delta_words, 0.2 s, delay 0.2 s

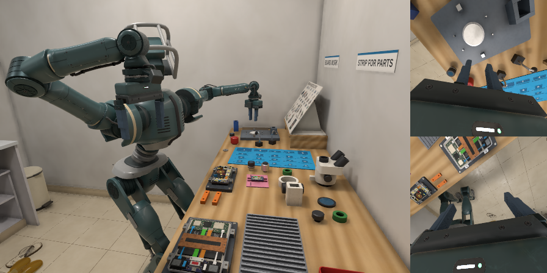R -166 152 600, 0 100 0, -56 0 -83, 110. L 296 347 1506, -1 100 0, 63 1 -78, 32. Base. Camera 484, -1 29 96, 100 5 0

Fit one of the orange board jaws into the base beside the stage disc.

R right 0 L left 37 up 3 near 94 ccw 4 B500500500
